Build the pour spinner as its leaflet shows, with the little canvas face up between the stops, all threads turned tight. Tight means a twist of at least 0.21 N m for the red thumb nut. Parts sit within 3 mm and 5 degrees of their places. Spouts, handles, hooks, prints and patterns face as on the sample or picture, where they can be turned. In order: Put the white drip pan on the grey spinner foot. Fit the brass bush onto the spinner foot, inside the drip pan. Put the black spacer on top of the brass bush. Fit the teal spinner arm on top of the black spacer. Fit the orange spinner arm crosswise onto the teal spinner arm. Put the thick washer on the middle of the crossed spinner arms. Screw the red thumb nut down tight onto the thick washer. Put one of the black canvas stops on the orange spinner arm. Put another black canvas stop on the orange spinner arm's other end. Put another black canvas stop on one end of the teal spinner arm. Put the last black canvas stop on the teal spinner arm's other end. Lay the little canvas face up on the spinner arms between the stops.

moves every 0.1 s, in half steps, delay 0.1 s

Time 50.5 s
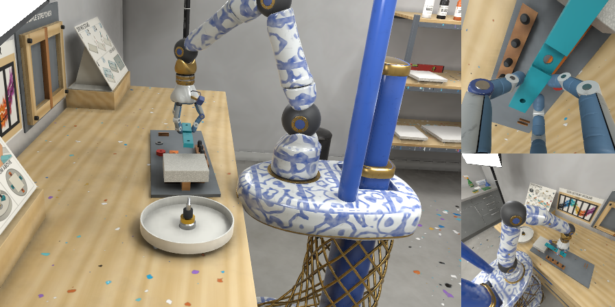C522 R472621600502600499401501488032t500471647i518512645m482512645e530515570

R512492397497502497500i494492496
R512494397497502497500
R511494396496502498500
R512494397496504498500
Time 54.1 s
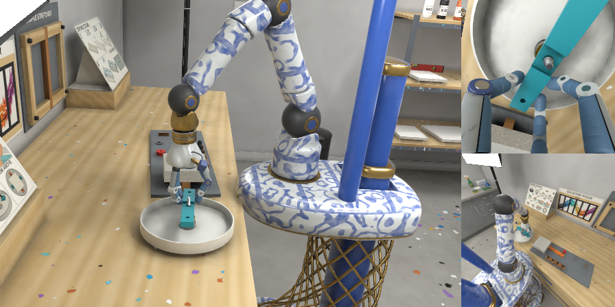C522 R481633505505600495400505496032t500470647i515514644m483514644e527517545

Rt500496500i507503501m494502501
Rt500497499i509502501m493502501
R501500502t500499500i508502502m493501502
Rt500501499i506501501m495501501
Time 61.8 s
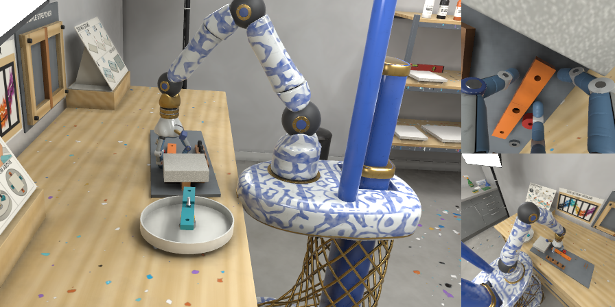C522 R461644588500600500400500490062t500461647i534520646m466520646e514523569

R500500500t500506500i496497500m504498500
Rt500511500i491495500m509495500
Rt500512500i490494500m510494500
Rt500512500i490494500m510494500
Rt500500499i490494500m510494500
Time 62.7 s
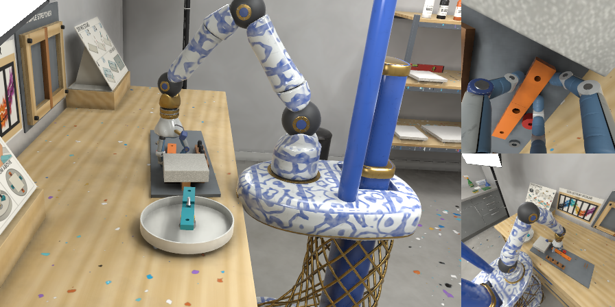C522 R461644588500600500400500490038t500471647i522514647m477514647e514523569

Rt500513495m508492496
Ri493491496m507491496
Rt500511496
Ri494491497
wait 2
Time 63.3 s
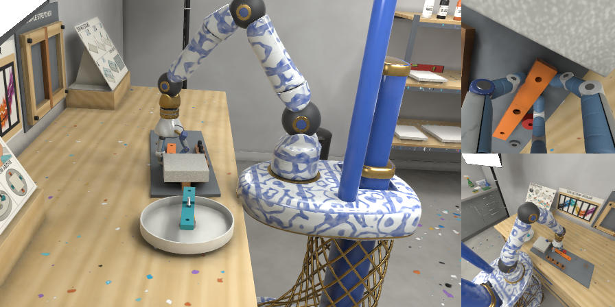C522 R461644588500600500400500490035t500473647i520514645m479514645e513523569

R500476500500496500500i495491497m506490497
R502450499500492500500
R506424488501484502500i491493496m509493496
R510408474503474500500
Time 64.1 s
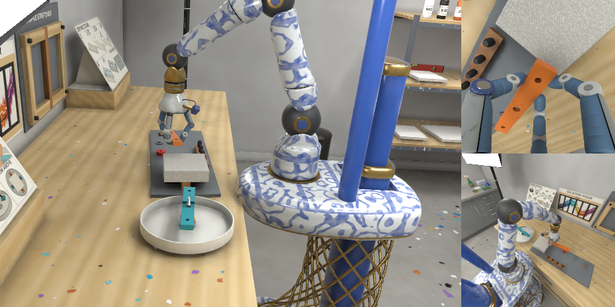C522 R465620576500600502407500462032t500473647i518514645m482514645e532514565

R531488426503466500500
R531494426501466502500
R531498426502466499500
R529500431502464499500
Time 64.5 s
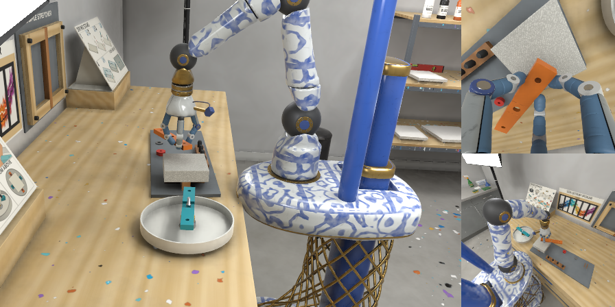C522 R472618560499600504421501439032t500472647i518514644m482513644e541511561

R529502431502464499500i497491497m503492497
R530504432500466500500
R529504431501466502500
R529504431501466502500
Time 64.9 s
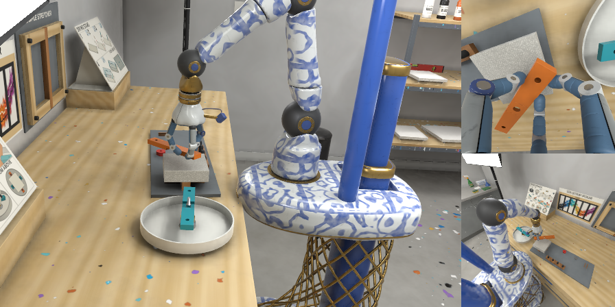C522 R478619544498600505440503420032t500472647i518513644m482513644e545511559

R529506431501466502500
R530506429500464500500
R531504426500464500500
R531504424501466502500t500513495i498491498m502492498
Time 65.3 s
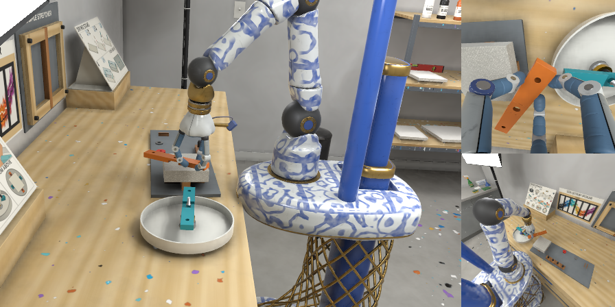C522 R485620528495600506464504407032t500472647i518513644m482513644e546510556

R533504420501466502500
R536504414501464502500
R539504409500466503500
R540504406498470501500
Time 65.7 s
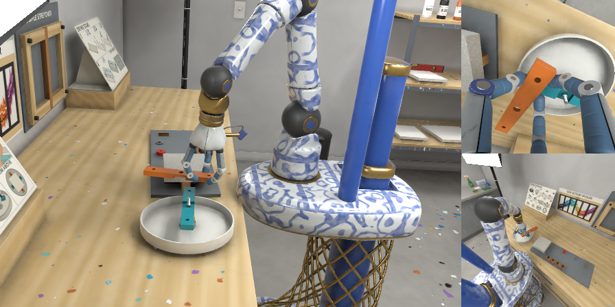C522 R492621509492600506490505401032t500472647i518513644m482513644e545511553

R532502422500478500500
R522500444500486500500
R512498470497492500500
Ri499491498m501491498
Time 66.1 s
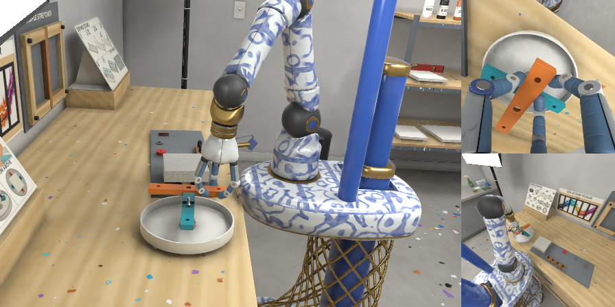C522 R498622494491599505505506400032t500472647i518513644m482513644e541513547

hold
R501500502
hold
R500506500
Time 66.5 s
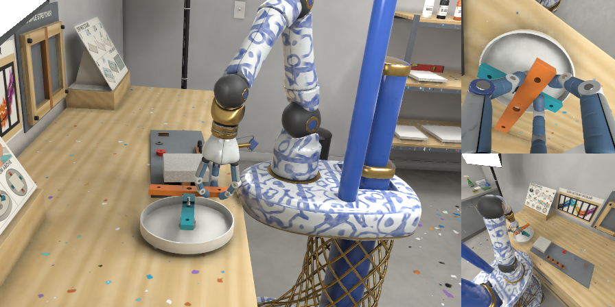C522 R499622493491600504506504400032t500472647i518513644m482512644e541513547

R499512498
R500518497
R500522500
R501522502
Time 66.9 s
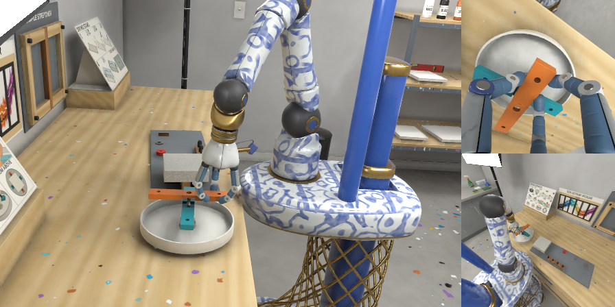C522 R499625493491600504506505400032t500472647i518513644m482512644e539513546

R500518500
R500512500t500514495i500491499m500491499
R500508500
R500504500
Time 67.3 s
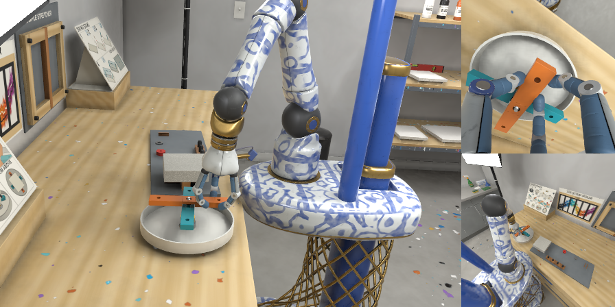C522 R499629493491600504506505400033t500472647i519513645m481512645e537514544

R498502501501502502500
R500504503
R500504503
R501504502
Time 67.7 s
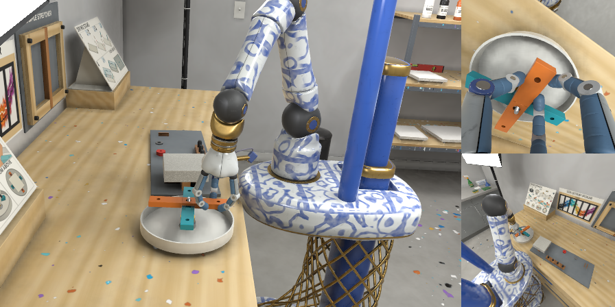C522 R498630493491599505505505400033t500472647i519513645m481512645e536514544

R502504499
R500504497
hold
R500502500
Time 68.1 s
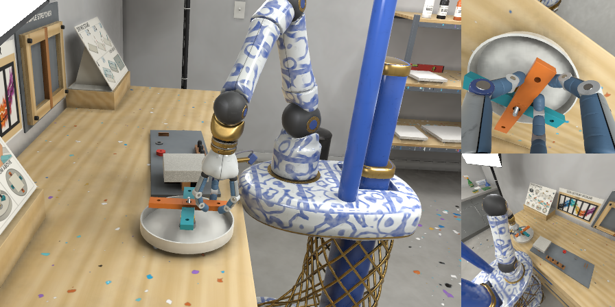C522 R498631493491599505505505400033t500472647i519513645m481512645e536515543

R501502502t500511496i498495498m501495498
Rt500504499i500498500m500498500
R498500501t500499500i501500500m499500500
Rt500498500i502500500m498500500
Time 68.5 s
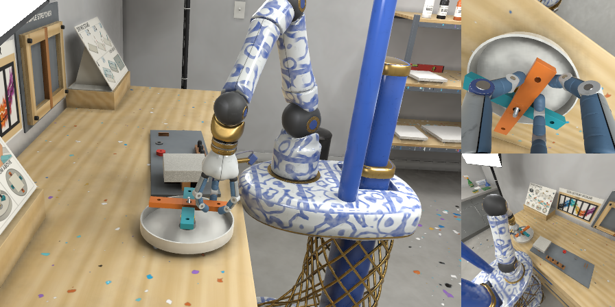C522 R499631493490599505505505400033t500471647i519513645m482513645e535515543

Rt500498500i502501500m497500500
Rt500498500i503501500m497501500
Rt500496500i505502501m493502501
Ri506502501m491503501
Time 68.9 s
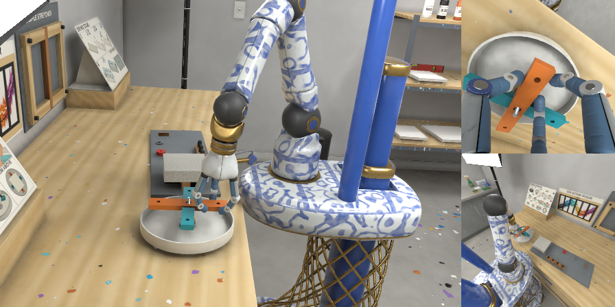C522 R498631493490599505505505400039t500468647i521514645m479515645e535515543

Rt500499499i506502501m492502501
Rm496501501
hold
hold
R500478500t500502500i498499500m502499500
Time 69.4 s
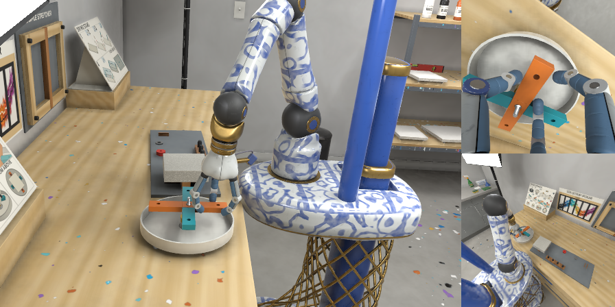C522 R498631493490599505505505400050t500467646i527516646m471517646e535515543

R499456506t500501500i499499500
R490452529t500505499i494496498m506496498
R479458553499500498500t500503500i499499500m502498500
R471470575t500503499i496498499m504497499
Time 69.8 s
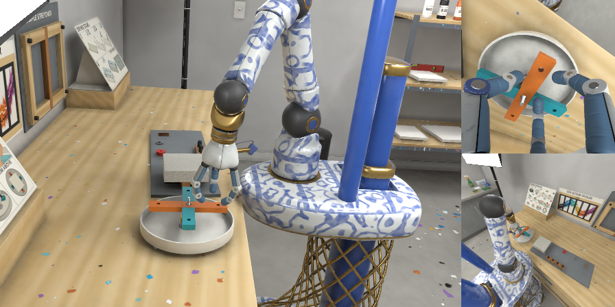C522 R498624496490599504505505400045t500468646i526515646m474515646e540513547

R466480592t500500501i501500501m499500501
R463490597502500499500t500502500i498498500m503499500
R461496598500500497500t500506499i493496498m507496498
R461500598t500500501i501501500m499501500
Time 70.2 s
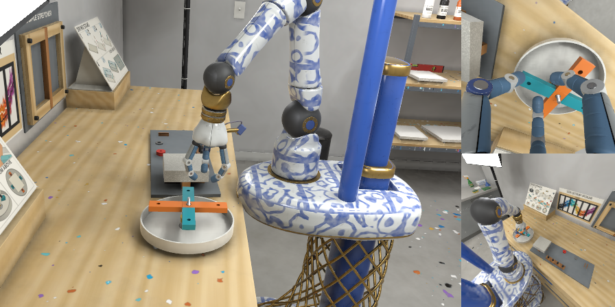C522 R491619515491600503505504400040t500471646i524514646m476514646e548510555

R461502598t500498501i503502501m497502501
R463504597502500499500
R461506598500500497500
R461508598
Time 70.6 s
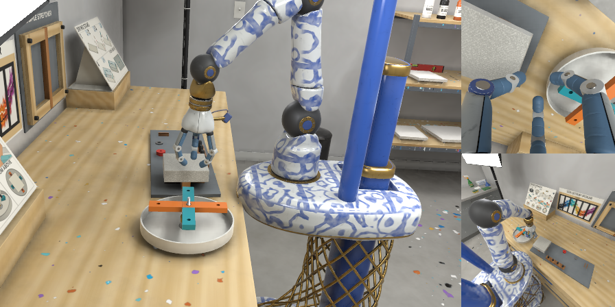C522 R482619537493600503505503400040t500471647i524514646m476514646e549510558

R460510597502500499500
R461510595502500499500
R461512598
R461514598500500500500
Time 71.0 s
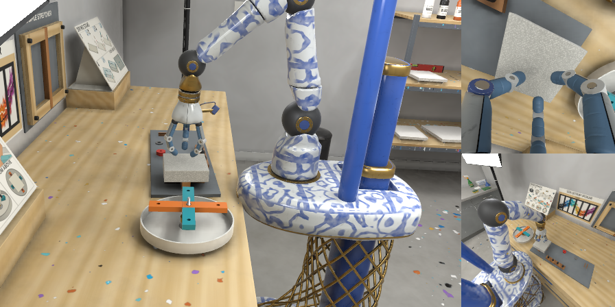C522 R474621559495600502505502400042t500471647i525514646m475514647e543511561

R460516597499500498500
R461516595
R461516598502500499500
R461518595502500499500
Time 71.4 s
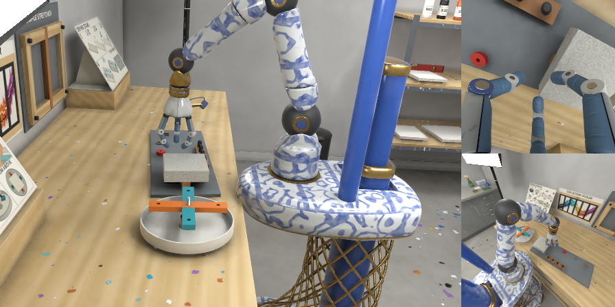C522 R466625580497600501505501400042t500471647i525515646m475514647e532514566

R460520597
R460520597500500500500
R463522597
R463526597502502499500
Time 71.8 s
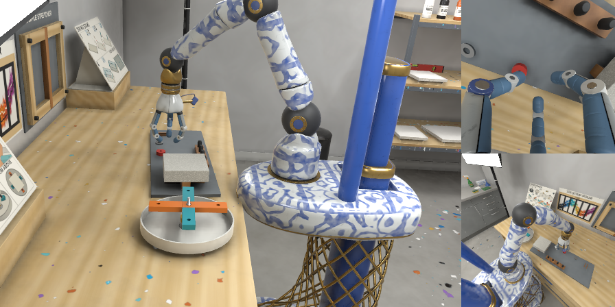C522 R458629602498600500506500400042t500471647i525515646m475514647e520520575

R462528593502502499500
R462532590500500500500
R465536585
R475538564
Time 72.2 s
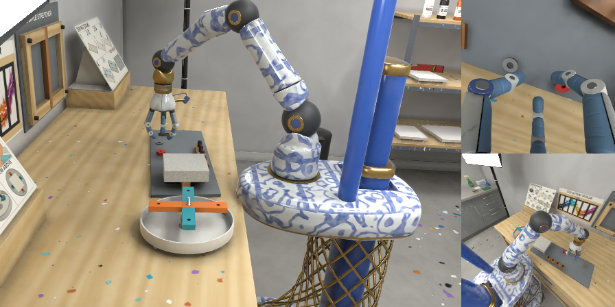C522 R450635623500600500505500400042t500471647i525515646m475514647e509530586

R483534539
R491520518
R497506505500500500500
hold
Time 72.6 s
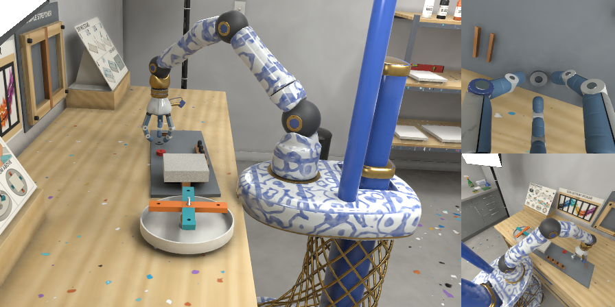C522 R447642633500600500505500400042t500471647i525515646m475514647e504537593

hold
R502504496
R505506496
R503508497
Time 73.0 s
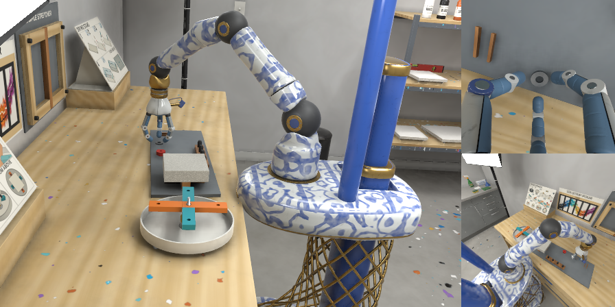C522 R447642633500600500505500400042t500471647i525515646m475514647e504538593

R503508497
R502510499
R502512499
hold
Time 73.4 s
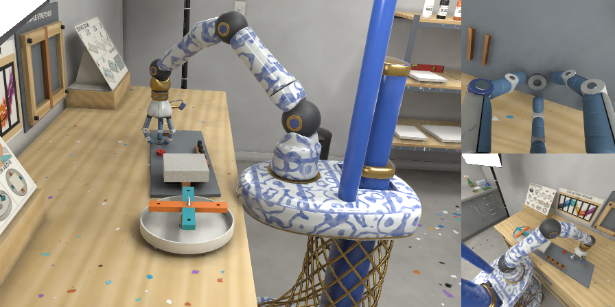C522 R447644633500600500505500400042t500471647i525515646m475514647e504538594

hold
hold
Rt500506500i495497500m505497500
Rt500511500i491495500m510494500
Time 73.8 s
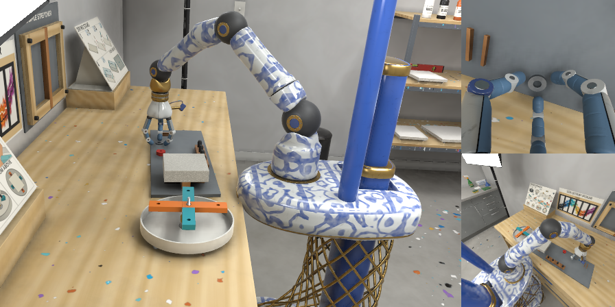C522 R447644633500600500506500400042t500471647i525515646m475514647e504538594

Rt500513500i490494500m511494500
Rt500514499i490494500m510494500
Rt500505498i496497498m505497498
Rt500506496i493496496m507496496
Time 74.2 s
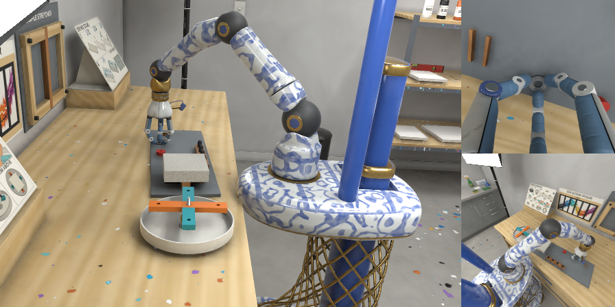C522 R447644633500600501505501400020t500481648i516509647m485509648e504538594

hold
Rt500506498
Rt500504499i495498498
Rt500503499i495498498m505498498
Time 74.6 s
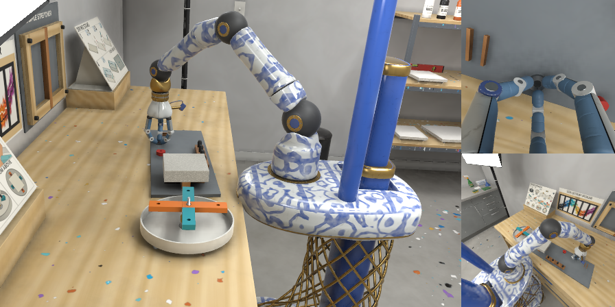C522 R447644633500600500505500400014t500485645i514507645m487507645e504538594

Rt500503499i494497497m506497497
R500500500
R500492500t500504498i492496496m508496496
R499482498
R500470497
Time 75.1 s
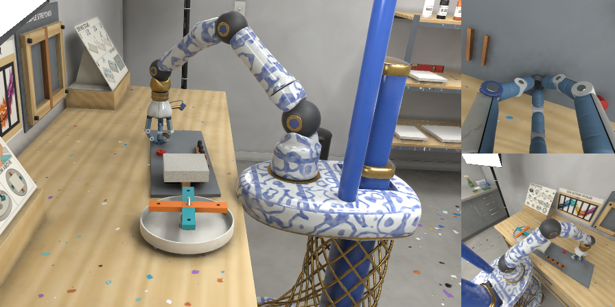C522 R447644633500600500505500400013t500485645i513507645m488507645e504538593

R505456481
R512442457e526458459
R518438434
R522446416
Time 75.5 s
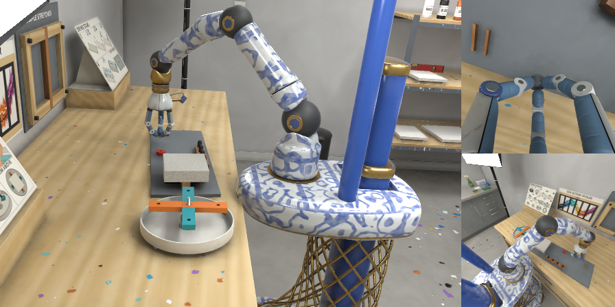C522 R448634628500600500505500400013t500485645i513507645m488507645e508532589

R527458406
R528468401
R528476398500500497500
R528480398
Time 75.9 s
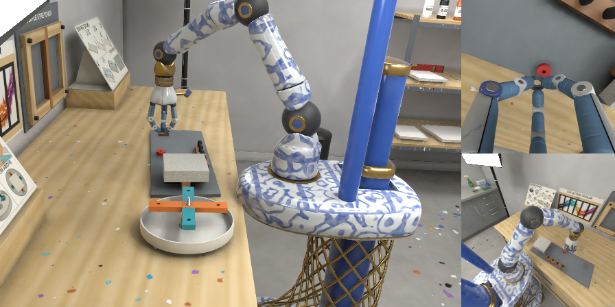C522 R454625608499600500505500400013t500485645i513507645m488507645e518521577

R528482398
R529486396
R528490395
R527490396
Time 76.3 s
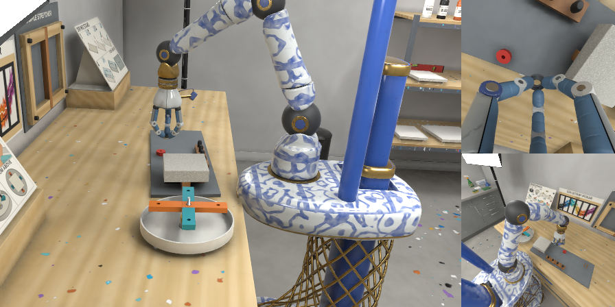C522 R460621585500600501505501400013t500484645i513507645m488507645e527516568

R528492398
R529494396
R529496396
R528496398
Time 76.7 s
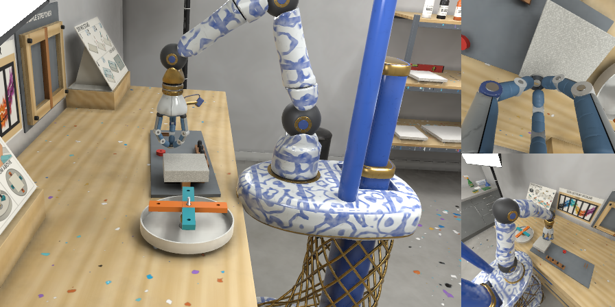C522 R466619562500600501505501400013t500484645i513507645m488507645e535513562

R528498398
R528500398
R528500398
R527502396
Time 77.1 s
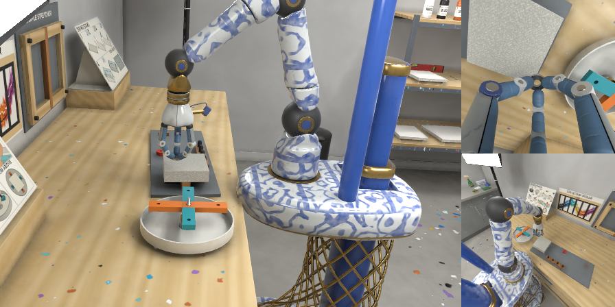C522 R472619539500600501505501400013t500484645i513507645m488507645e538512557

R528504398
R526504399500500500500
R526506399
R528508398
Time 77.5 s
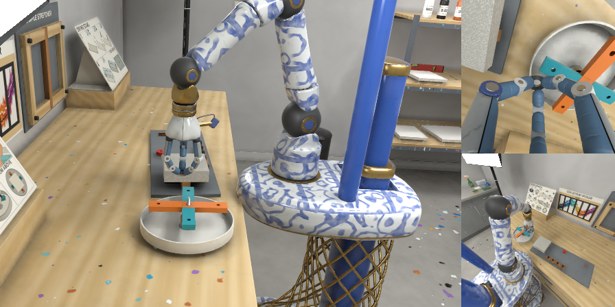C522 R478619516500600501505501400013t500484645i513507645m488507645e536513552

R525510410
R518512434
R511508460
R505504483
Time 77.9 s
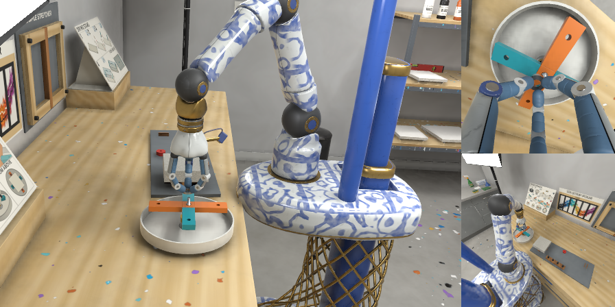C522 R483622496500600501505501400013t500484645i513507645m488507645e531516545

hold
hold
hold
hold
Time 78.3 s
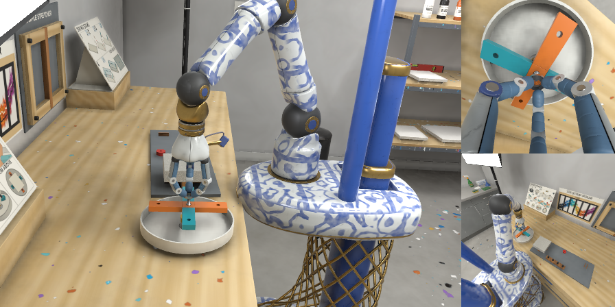C522 R483622494500600501505501400013t500484645i513507645m488507645e530516544

R500502500
R498508501
R498514501
R501520502
R501522502
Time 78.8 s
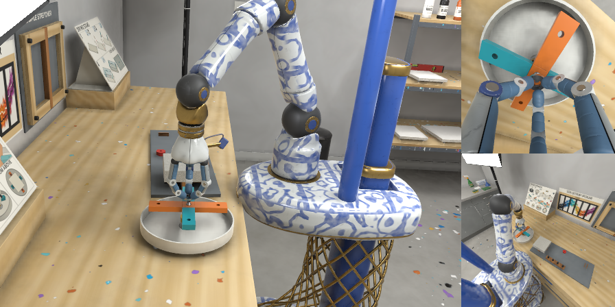C522 R483624494500600500505500400013t500484645i513507645m488507645e530517543

R500520500
hold
R500502500
hold
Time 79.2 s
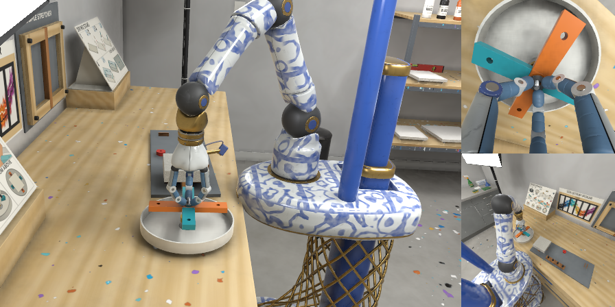C522 R483628494500600501505501400013t500484645i513507645m488507645e528517542

hold
Rt500504499i494497497m505497497
Rt500498500i501500499m499500499
Rt500491501i508504501m491505501
Rt500489502i510506502m489506502
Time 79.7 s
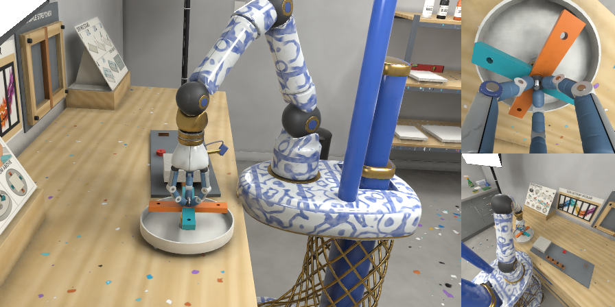C522 R483628494500600500505500400014t500484645i513507644m488507644e528517542

Rt500489502
Rt500495501
Rt500499500
hold
R500490503t500496500i505503500m495503500
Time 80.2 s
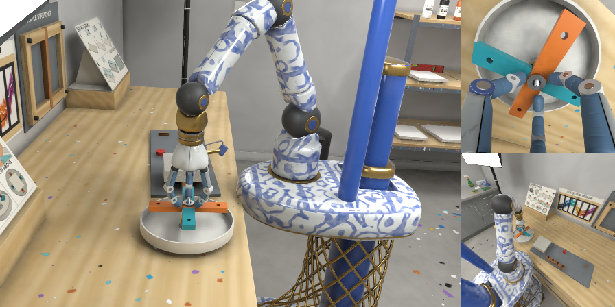C522 R483628494500600500505500400036t500473647i522513646m478513646e528518542

R499470508500498500500
R493458529500494500500
R482460561500490500500
R475470584500488500500
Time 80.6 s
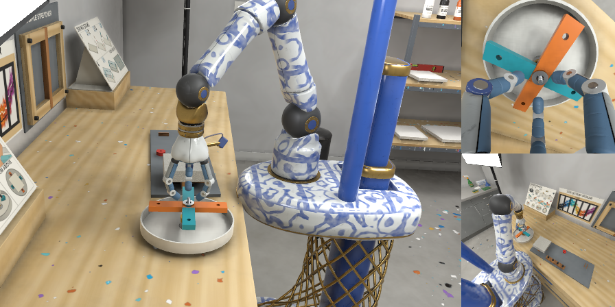C522 R482623497499600500507500400045t500469647i527515647m474515647e531516545

R473480597500486500500
R472490599502484499500
R471496601502482499500
R471500601500482500500
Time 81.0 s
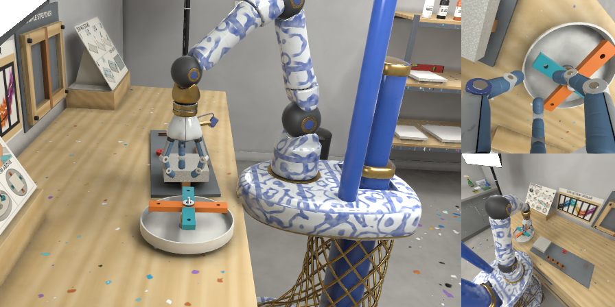C522 R477618517500600500518500402047t500469647i527516647m473516647e536513553

R474504601500480500500
R471506598501478502500
R471510598503478500500
R471512598503478500500
